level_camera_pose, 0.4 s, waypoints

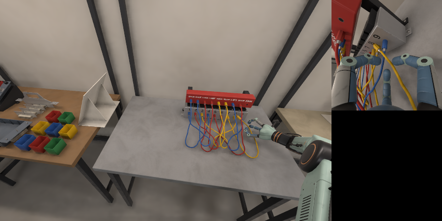R 528 643 591, -47 33 82, 17 94 -28, 27, tips 0 -22 132, 19 11 133, -19 11 132. Base. Camera 1565, 0 66 75, 100 0 0
R632661398453533582517594472027t500500500i500500500m500500500 B500500500

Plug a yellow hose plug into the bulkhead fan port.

R630663402454533582517594472027t500500501m499500500
